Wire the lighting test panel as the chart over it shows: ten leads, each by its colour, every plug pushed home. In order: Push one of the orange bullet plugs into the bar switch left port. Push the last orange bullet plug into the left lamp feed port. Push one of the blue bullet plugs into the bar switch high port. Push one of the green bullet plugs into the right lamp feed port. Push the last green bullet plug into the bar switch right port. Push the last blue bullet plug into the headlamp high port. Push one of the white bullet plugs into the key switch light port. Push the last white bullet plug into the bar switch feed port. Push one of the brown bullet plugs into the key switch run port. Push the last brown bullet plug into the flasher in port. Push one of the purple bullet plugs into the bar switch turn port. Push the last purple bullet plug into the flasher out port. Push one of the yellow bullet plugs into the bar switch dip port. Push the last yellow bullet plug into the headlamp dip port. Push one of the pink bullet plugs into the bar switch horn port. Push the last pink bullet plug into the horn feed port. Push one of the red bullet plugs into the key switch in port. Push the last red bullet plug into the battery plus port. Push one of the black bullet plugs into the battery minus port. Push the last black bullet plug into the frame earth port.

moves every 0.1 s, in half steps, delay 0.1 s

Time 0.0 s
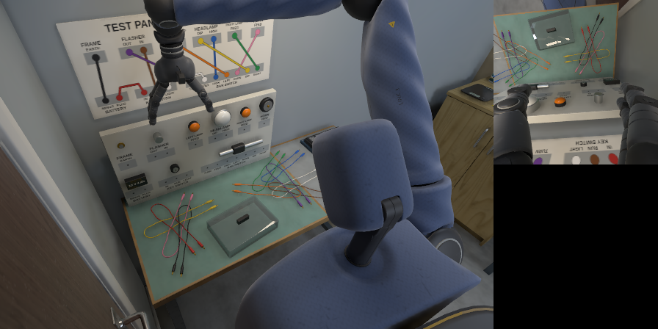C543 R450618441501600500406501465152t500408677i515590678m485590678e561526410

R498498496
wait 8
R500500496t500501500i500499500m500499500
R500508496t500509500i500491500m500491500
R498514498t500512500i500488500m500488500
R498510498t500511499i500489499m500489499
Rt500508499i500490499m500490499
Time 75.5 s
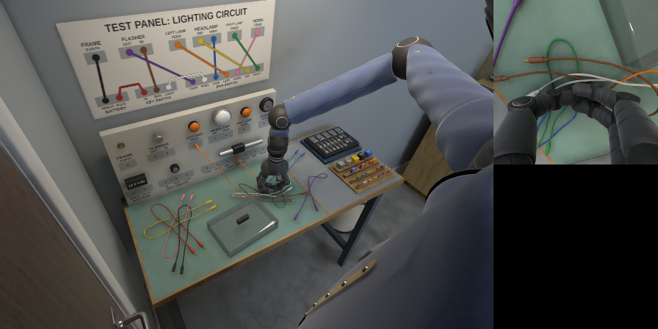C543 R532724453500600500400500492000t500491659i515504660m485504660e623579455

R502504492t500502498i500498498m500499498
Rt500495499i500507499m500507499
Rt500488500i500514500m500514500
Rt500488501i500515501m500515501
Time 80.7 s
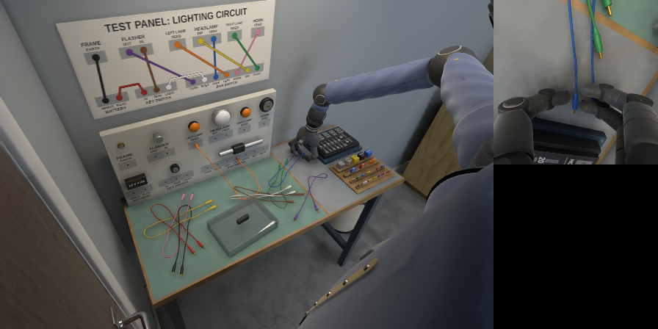C543 R573727514491599508427488567014t500481658i515518660m485518660e650581447

R500504498
Rt500504501i500495500m500496500
Rt500503502
R498504498t500503502m500496501
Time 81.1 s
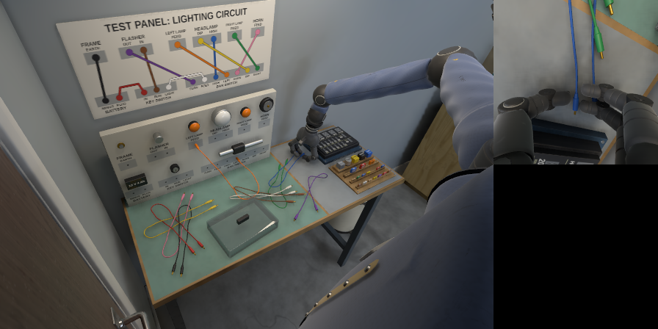C543 R573727514491599508427488568012t500482657i515517660m485517660e650581447

Rt500502502i500495500m500496501
Rm500496501
Rt500497502i500495500m500501500
Ri500495500
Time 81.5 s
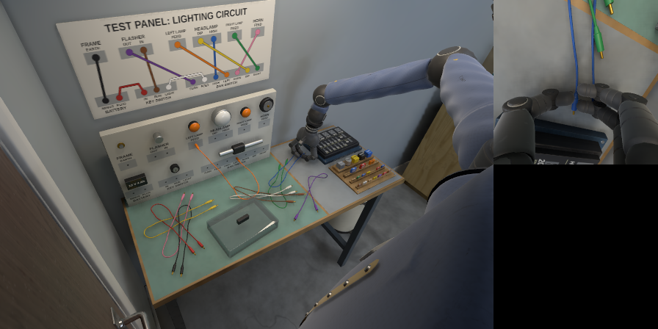C543 R573727514491599508427488567002t500486657i515510660m485512660e650581447

Ri500495500
Ri500495500
Rt500501500i500498498m500498499
Rt500502500
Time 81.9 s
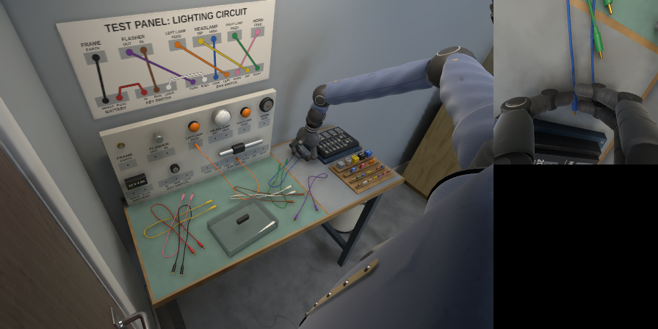C543 R573728514491599508427488567002t500485657i515506660m485513660e650581447

Ri500499498m500497499
Rt500503500i500498499m500497499
Ri500497499m500496499
Rt500503500
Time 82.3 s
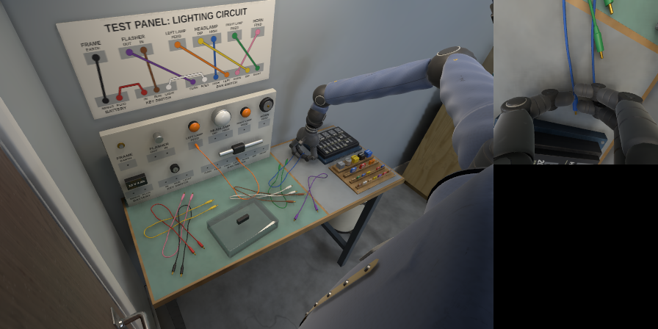C543 R573728514491599508427488567001t500486656i515506659m485513659e650581447

Rt500504499
Ri500496498m500495498
R500500496t500505499
R500494496i500495498m500494498
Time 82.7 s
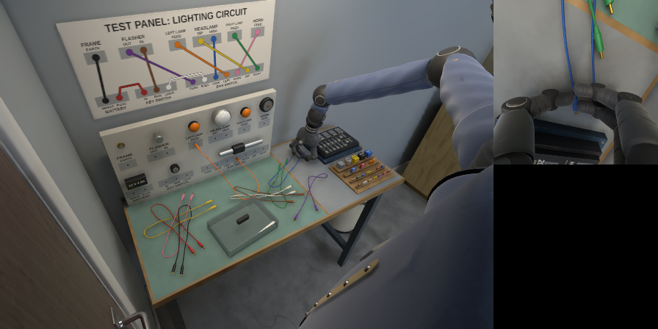C543 R573728514491599508427488567001t500486656i515506659m485513660e650581447

R498478494500498500500t500506498i500495497
R496454490500496500500t500507497i500494497m500493497
R489430474500490498500m500493496
R483416452498482496500t500508496i500493496m500492496e514464496
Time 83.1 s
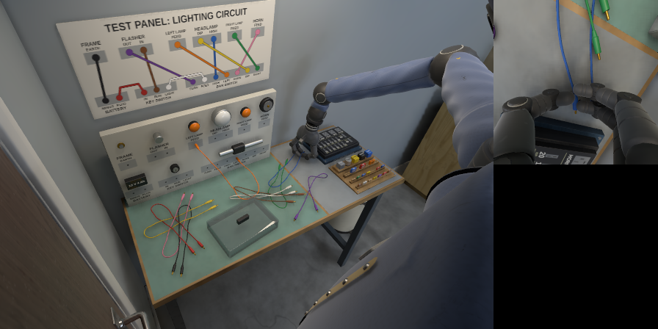C543 R572721513491599508425488565000t500487658i515505660m485512660e654578446

R472410435496474494500e508458496
R466412423496466492500t500509495i500492496m500491496e502460500
R464414417494464492500
R464414415494464492500t500510494i500492495m500490495
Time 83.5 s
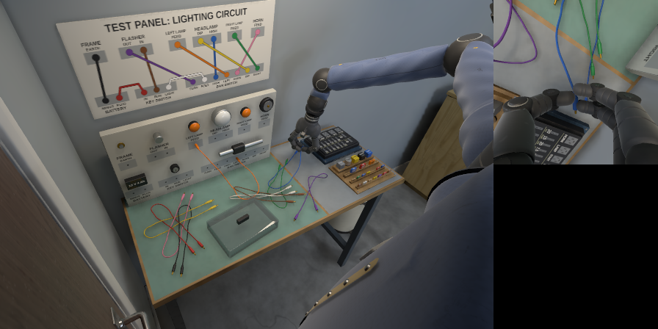C543 R567705501493600505414491551000t500487658i515505660m485512660e656570444

R460420415496462490500t500511494i500491495
R456432417498462488500m500489495e466468513
R442456421502462484500t500512493i500490494m500489494e437470526
R424490428508462482500m500488494e401482537
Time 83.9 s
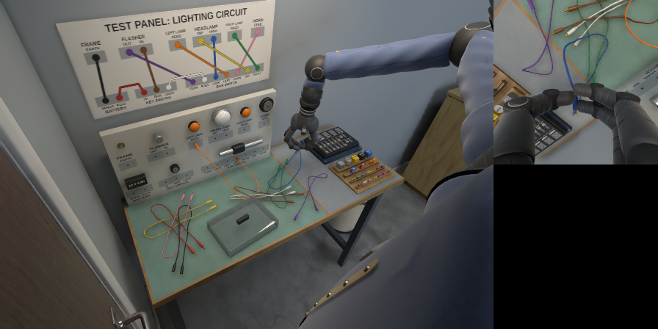C543 R557687481500600503402499522000t500487658i515504660m485512661e650561447

R412520434513462480500t500513492i500489493e375492541
R412540440519464479500m500487493e365502537
R411544444522466483500t500512493i500490494m500488494e357508532
R410544442522466485500e353516524
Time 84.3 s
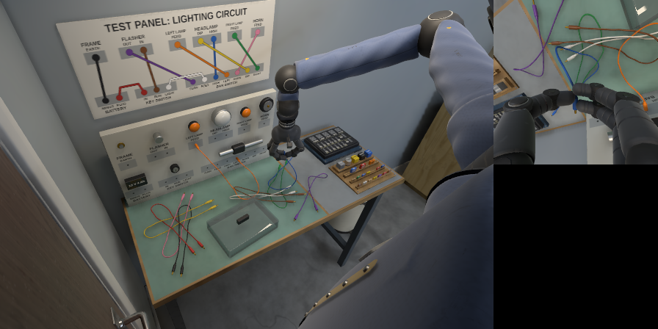C543 R541691469511598514401512497000t500487658i515504660m485512661e629560453

R413544444524466487500t500513492i500489493m500487493e352524516
R411546452526468489500m500488493e348530506
R405542468526470491500m500487493
R404538498522474493500m500488493
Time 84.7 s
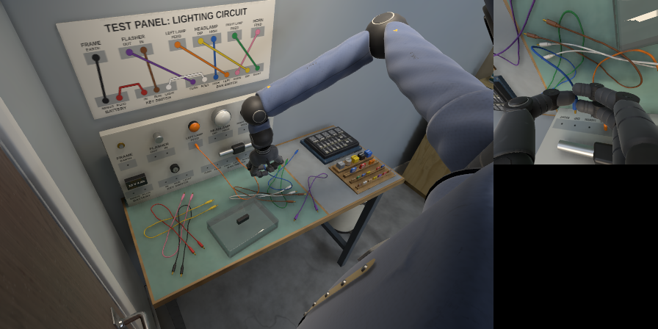C543 R518703458515592538407526473000t500487658i515504660m485512661e586566457

R405526530518480496500m500487493
R413526548514484498500t500516490i500487492m500485492e426524488
R421522558512486500500t500518489i500486491m500484491
R439520554508490502500t500518488i500485490m500483490
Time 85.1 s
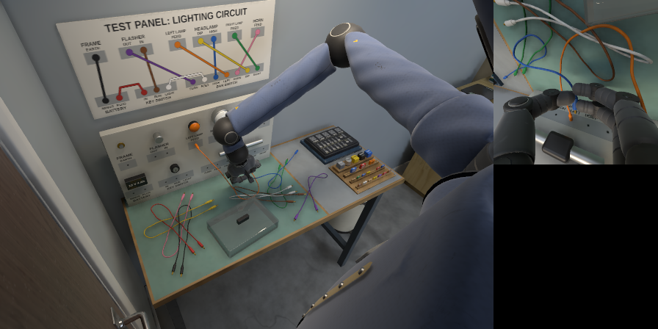C543 R498710466512586550413534463000t500487658i515504660m485511661e566571454

R459520543504496502500t500519488
R477512533t500519487i500484489m500482490
R488506518502498502500
R496502506t500520486i500483488m500481489
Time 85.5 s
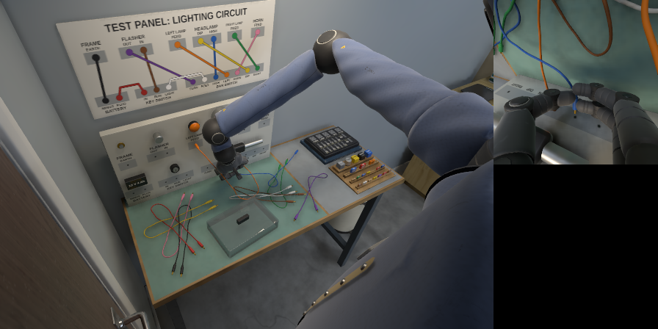C543 R489714475510584553415535461000t500488659i515504661m485512661e563574453

Rt500518487i500484489m500482489
R502496498t500515490i500487492m500485492
Rt500513492i500489493m500487493
hold
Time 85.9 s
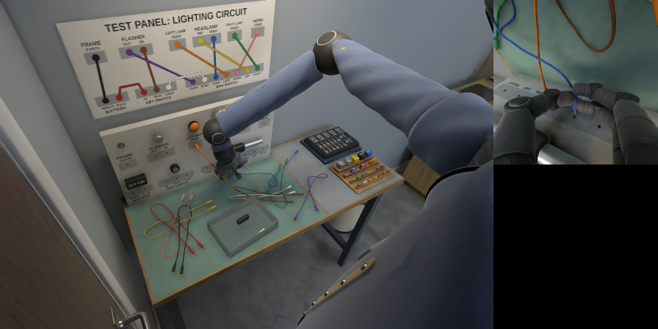C543 R489715476509584554415534461000t500488659i515504661m485511661e563575453

Rt500513492
R496494502e496500498
R492492510e494494500
R492492512e500500502
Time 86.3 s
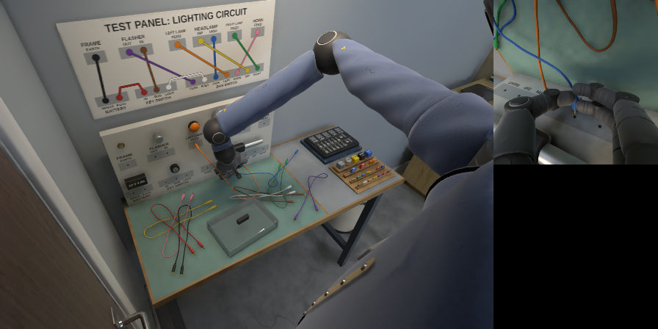C543 R488715477509584554415534461000t500488659i515504661m485511661e563574453

R494494508e500504500
R498500504
R496498504
R496498506t500514491i500488492
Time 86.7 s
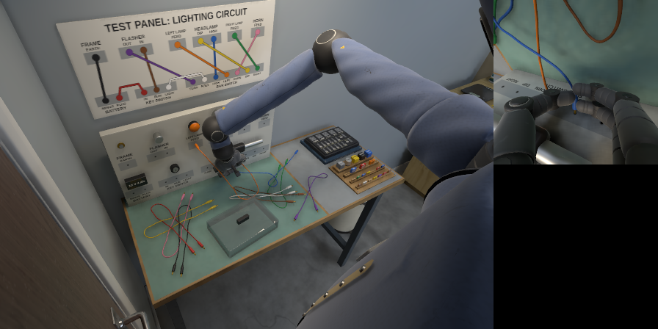C543 R487714479509584554415534461000t500488659i515504661m485511661e562574453

R496498508t500517489i500486490m500485491
Rt500519487i500484489m500483490
R496496506t500521485i500482487m500481489
Rt500523483i500480486m500479488
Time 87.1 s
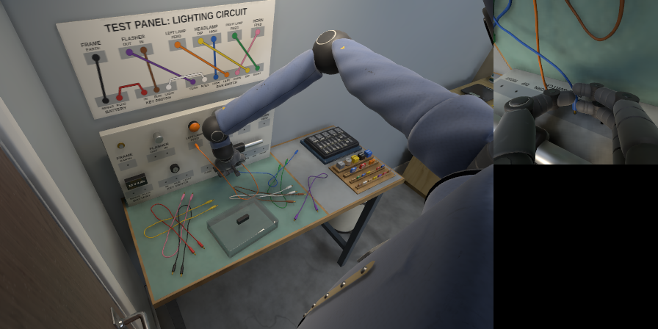C543 R487715479509584554415534461000t500488659i515504661m485511660e562574453

Rt500525481i500479484m500477486
hold
R496494504
R496490502504500502500
R494486502508498504500
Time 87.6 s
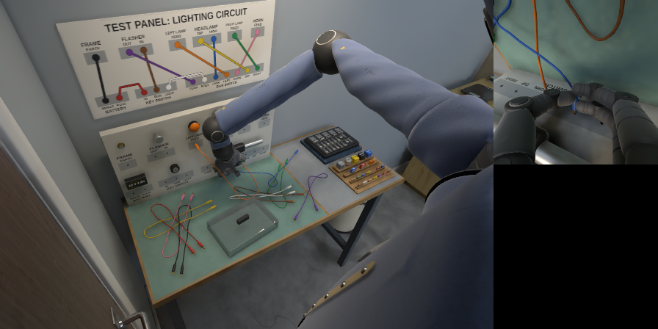C543 R487715479509584554415534461000t500488659i515503661m485511660e562574453

R492480500510496506500
R488474500512498506500
R486472502512500506500
R482474504510502506500t500525480m500475482
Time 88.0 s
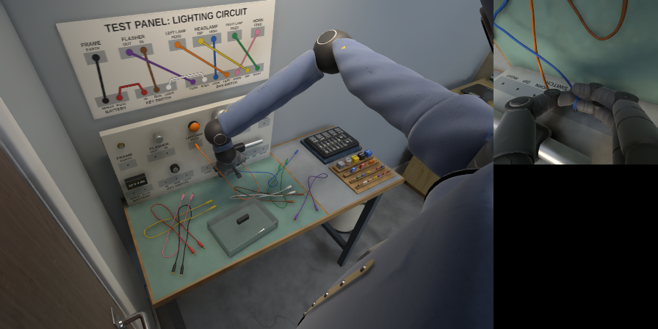C543 R487713479505580559415534461000t500488659i515503661m485512663e563574453

R480478511508506504500
R482488514506508502500
R484496516504508502500
R484494516
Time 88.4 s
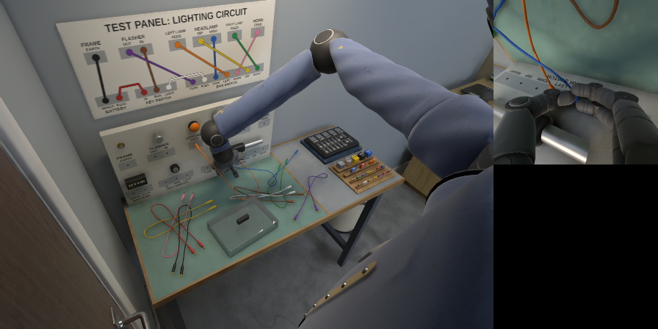C543 R485710480506578563412534466000t500487660i515502660m485512662e560574452

R484494518502502502500
hold
hold
R494494508
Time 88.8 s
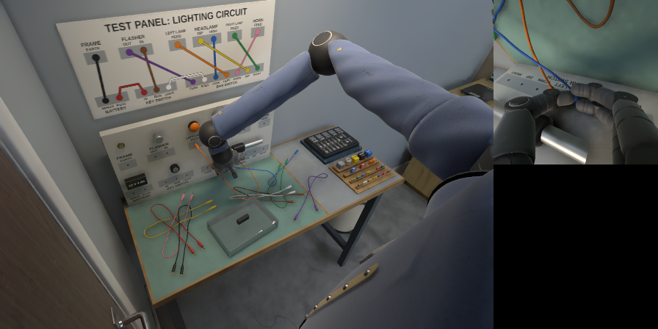C543 R485710480507577563412534468000t500487660i515501659m485512662e558575452

R500496498i500482487m500476484e502494502
R502496496t500520485i500489491m500482488e502496500
Rt500506494i500504497m500496494
Rt500495499i500515500m500505498
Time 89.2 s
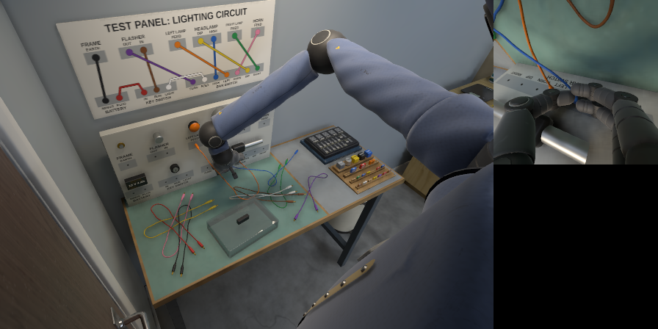C543 R485711480506577564411534468000t500487660i515502659m485511662e559574452

Rt500493499i500516501m500507498
Rt500493499i500514502
Rt500497500i500506501m500504501
Ri500501501
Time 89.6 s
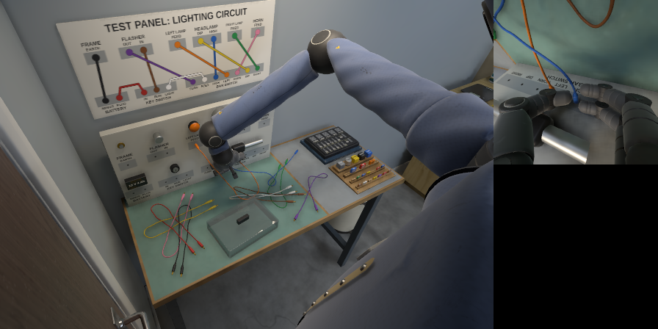C543 R485710480506577564411534468015t500480658i515519660m485518660e559573452

hold
R500492492i500498500
R500484486
R499470472498500498500
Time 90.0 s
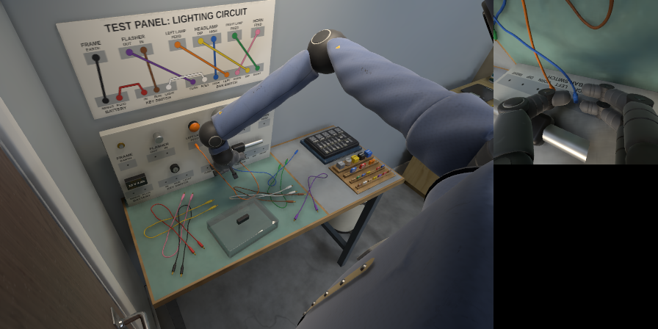C543 R485709479506577564411534468015t500481659i515518660m485518660e559573452

R505458458492500494500
R519450455486500490500e504460502
R541452459482502486500e510434500
R571468464480506489500e532444505
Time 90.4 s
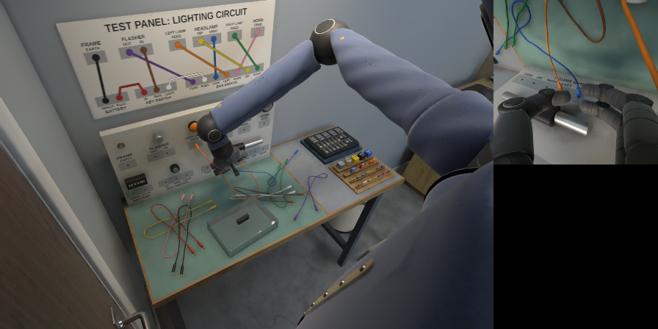C543 R490700470511582556414536465015t500481659i515518660m485518660e560562452

R595486468480510491500
R609502463482516494500
R611510461484522498500
R609516475484530502500e598514515
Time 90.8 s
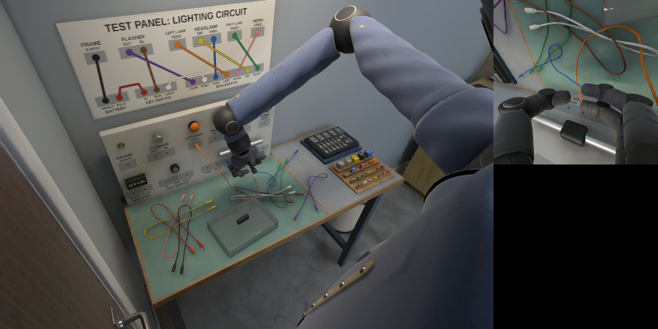C543 R513700462519588543411534470015t500481659i515518660m485518660e577560456

R608520499482536506500e614516513
R607524529480542509500e634520509
R607526551478548511500e640522500
R610526559480548515500e648524492
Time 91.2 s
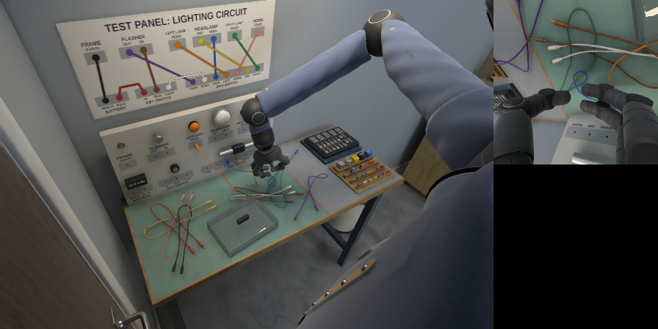C543 R537706467524594523403525495015t500481659i515518660m485518660e604563457

R608524561482548516500e646526486
R598522564486546518500e629532479
R586524564488542516500e611540477
R562518576490536514500e574536484
